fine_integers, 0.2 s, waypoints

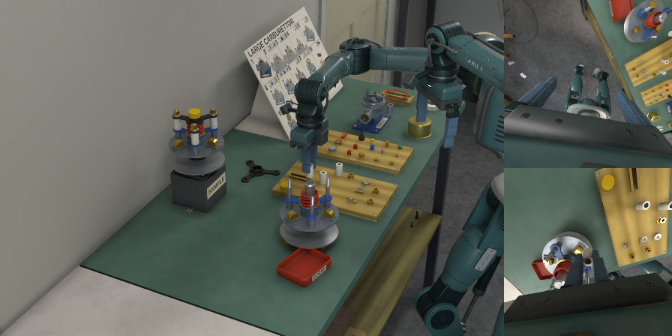R 516 -193 171, 0 0 -100, -79 -61 0, 18. L 340 93 393, 0 0 -100, 0 -100 0, 110. Base. Camera 1136 1393 1198, -24 -82 -52, -96 29 -2
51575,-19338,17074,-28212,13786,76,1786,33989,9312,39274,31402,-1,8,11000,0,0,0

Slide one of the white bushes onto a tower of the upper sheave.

57446,-15950,21842,-27978,14128,-28,1133,33986,9315,39263,31396,0,2,11000,-61,-17,2
